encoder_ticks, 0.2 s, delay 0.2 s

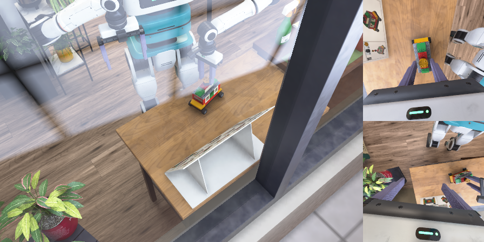R joints 100 50 -67 113 -71 115 -112, 376 -226 372, 0 0 -100, 0 100 0, 128. L joints 93 31 -102 113 -91 79 21, 387 95 152, 0 1 -100, -87 -49 0, 45. Torso joints 391. Base. Camera 1314 -307 1215, -57 17 -81, 34 94 -5
3180,2622,1286,3332,1238,3357,772,128,3110,2397,885,3333,1007,2952,2288,45,391,0,0,2048

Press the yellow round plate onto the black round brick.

3180,2622,1286,3332,1238,3356,772,128,3159,2425,925,3385,1064,2997,2306,80,391,0,0,2048
